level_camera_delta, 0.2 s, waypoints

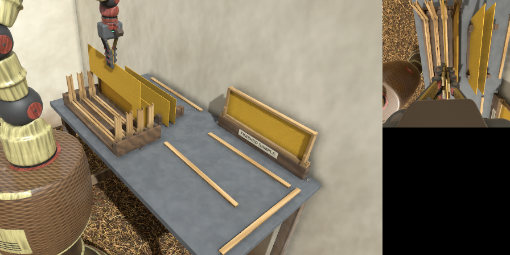R -300 595 1294, -2 100 3, 74 0 67, 2. Base. Camera 895, 5 58 82, 100 -8 0

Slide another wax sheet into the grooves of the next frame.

R500504500500500500498 B500500500
